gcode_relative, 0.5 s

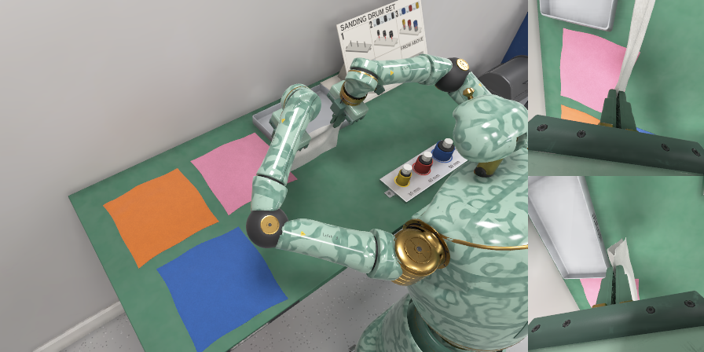R 570 66 173, 29 0 -96, -96 0 -29, 3. L 573 261 172, 29 0 -96, -96 0 -29, 3. Base. Camera -23 746 958, 53 -38 -76, -58 -82 0

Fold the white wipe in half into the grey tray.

T1 G91 G1 X61.8 Y-64.1 Z1.0 A0.2 B-9.6 C0.0 S5.0
T2 G91 G1 X61.6 Y-64.6 Z0.8 A0.0 B-9.5 C0.0 S5.0
